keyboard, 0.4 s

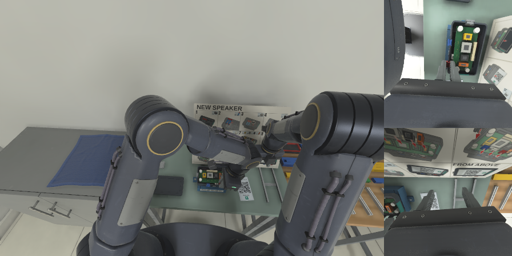R 302 623 354, 0 100 0, 100 0 3, 69. L 121 617 263, -20 98 1, 6 0 100, 9. Base. Camera 695, 0 73 68, 100 0 0

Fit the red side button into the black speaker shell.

R> a1 L> f4 x9
